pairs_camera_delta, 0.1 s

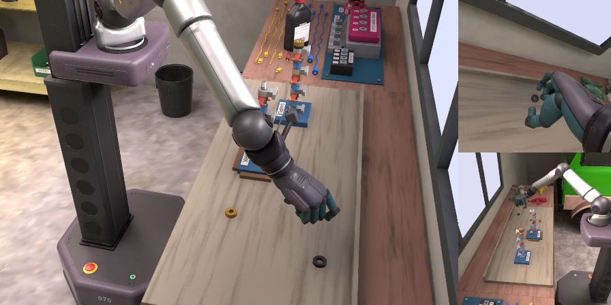R 171 128 1078, 12 68 72, 82 34 -47, 26, tips 16 18 106, 16 76 108, 7 44 74, -10 40 67, -21 39 60. Base. Camera 864, 0 -81 -59

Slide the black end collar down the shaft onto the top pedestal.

position x=+11 y=+55 z=-3 rotation rx=-0.5 ry=+4.2 rz=+3.1 thumb thumb_x=+0 thumb_y=+0 thumb_z=+0 index index_x=+0 index_y=-1 index_z=+0 middle middle_x=+0 middle_y=+0 middle_z=+0 ring ring_x=+0 ring_y=+0 ring_z=+0 little little_x=+0 little_y=+0 little_z=-1
